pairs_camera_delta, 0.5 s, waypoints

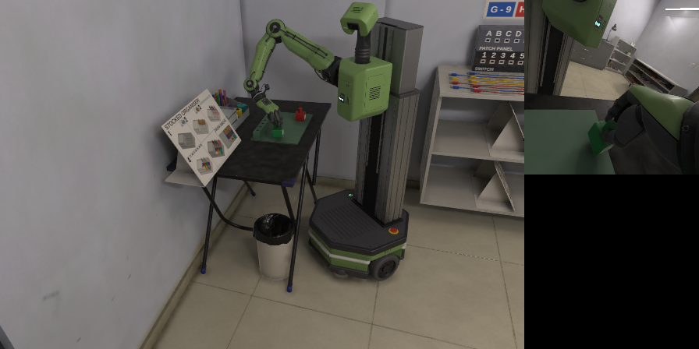R 71 -240 1963, 28 86 43, 54 23 -81, 14, tips 16 31 124, 23 61 125, 6 60 125, -10 42 56. Base. Camera 1628, -6 -85 -53

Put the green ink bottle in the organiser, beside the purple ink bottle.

position x=-2 y=-37 z=-24 grip=-14 thumb thumb_x=+1 thumb_y=+20 thumb_z=-7 index index_x=-1 index_y=-9 index_z=-3 middle middle_x=+0 middle_y=-10 middle_z=-5 ring ring_x=+0 ring_y=+0 ring_z=+0 | base forward=+0 left=+0 turn_left=+0.0
